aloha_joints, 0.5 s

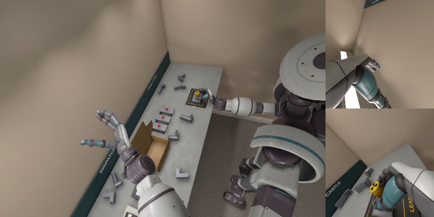R joints 2 29 -17 110 -39 -52 149, 647 -325 44, 91 24 -34, 25 -97 -2, 54, tips 21 21 153, 33 95 155, 9 96 155. L joints 79 96 -63 119 -50 -17 25, 643 531 687, 76 36 54, -50 85 14, 119, tips 21 14 152, 34 -129 154, 9 -130 154. Torso joints 566. Base. Camera 135 607 1204, 47 -43 -77, -80 -58 -17
[1.382, 1.676, -1.106, 2.086, -0.868, -0.294, 0.440, 1.00, 0.021, 0.014, 0.152, 0.034, -0.129, 0.154, 0.009, -0.130, 0.154, 0.031, 0.500, -0.296, 1.916, -0.686, -0.905, 2.599, 0.46, 0.021, 0.021, 0.153, 0.033, 0.095, 0.155, 0.009, 0.096, 0.155, 0.566, 0.000, 0.000, 0.000]

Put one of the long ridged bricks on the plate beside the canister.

[1.341, 1.582, -1.088, 2.002, -0.333, -0.705, 0.598, 1.00, 0.021, 0.013, 0.152, 0.034, -0.129, 0.154, 0.009, -0.130, 0.154, 0.031, 0.500, -0.296, 1.915, -0.686, -0.904, 2.599, 0.45, 0.021, 0.021, 0.153, 0.033, 0.095, 0.155, 0.009, 0.096, 0.155, 0.566, 0.000, 0.000, 0.000]
